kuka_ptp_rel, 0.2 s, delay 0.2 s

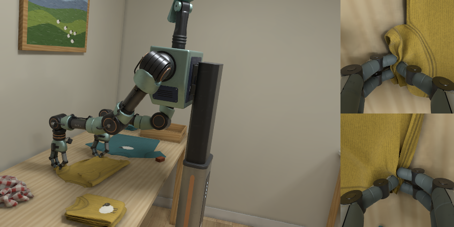R joints 8 -10 83 -1 -89 1, 471 -132 15, 3 16 -99, 100 0 4, 0, tips 0 -6 141, 12 8 144, -12 10 143. L joints 28 -11 55 -6 -84 -8, 552 120 15, -1 -7 -100, -97 24 -1, 0, tips 0 7 142, 12 -8 144, -12 -10 144. Torso joints 826. Base. Camera -329 1425 646, 25 -95 -19, -95 -28 12

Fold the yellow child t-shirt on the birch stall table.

R: PTP_REL {A1 -0.35, A2 -0.16, A3 0.38, A4 -0.17, A5 -0.04, A6 -0.04}
R: GRIP(0.6)
R: SET_index({index_x 0.0, index_y -2.0, index_z -0.8})
R: SET_middle({middle_x 0.0, middle_y -2.5, middle_z -0.2})
L: PTP_REL {A1 -0.42, A2 -0.12, A3 0.61, A4 -0.14, A5 -0.19, A6 -0.02}
L: SET_thumb({thumb_x 0.0, thumb_y -2.9, thumb_z -2.1})
L: SET_index({index_x 0.0, index_y 2.9, index_z -1.2})
L: SET_middle({middle_x 0.0, middle_y 2.9, middle_z -1.1})
